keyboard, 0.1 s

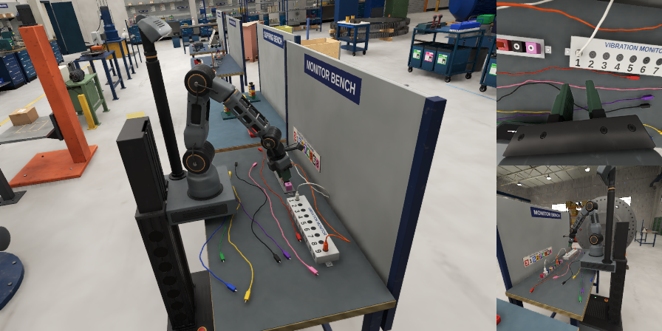R 97 672 1091, 26 96 9, 45 -4 -89, 24. Base. Camera 853, -4 49 87, 100 8 0

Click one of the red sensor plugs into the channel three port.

> d2 f6 s22 e1 j3
